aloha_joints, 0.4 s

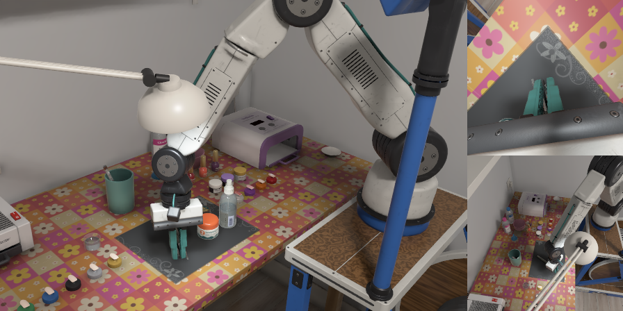R joints -48 36 116 21 32 60, 550 382 15, -17 10 -98, 51 86 0, 8. Camera -125 968 731, 59 -67 -46, -73 -68 4
[-0.835, 0.628, 2.021, 0.368, 0.565, 1.050, 0.07]

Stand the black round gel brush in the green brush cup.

[-0.835, 0.628, 2.021, 0.368, 0.565, 1.050, 0.03]
